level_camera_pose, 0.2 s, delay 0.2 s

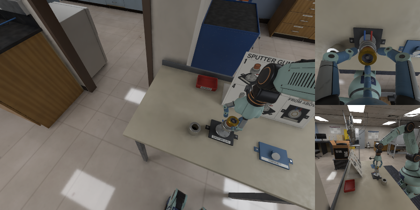R 335 503 259, 0 100 0, 66 0 -75, 55, tips 0 -35 146, 30 18 146, -31 18 147. Base. Camera 638, 0 83 56, 100 0 0
R584626315500600500566500425055t500500500i500500500m500500500 B500500500

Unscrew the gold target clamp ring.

R584626315500600500531500405055m499500500
